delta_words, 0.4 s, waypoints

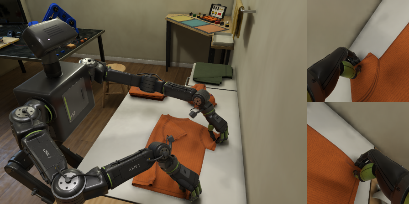R 116 761 520, 1 100 -1, 96 -2 -28, 15, tips 15 34 123, 21 63 125, 4 65 125, -12 63 122, -28 65 109. L 286 763 796, 2 100 2, -77 1 64, 2, tips 17 -44 120, 21 -59 124, 4 -63 124, -12 -62 121, -27 -64 109. Base. Camera 776, -1 56 83, 100 2 0

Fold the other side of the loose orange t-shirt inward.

R left 5 down 2 away 1 tipaway 0 close 15t501517495i499489497m500493498r500495500l500494500 L left 5 down 1 away 4 tipaway 0 close 2t500495499i500506499m500504500r500504500l500503500 B500500500
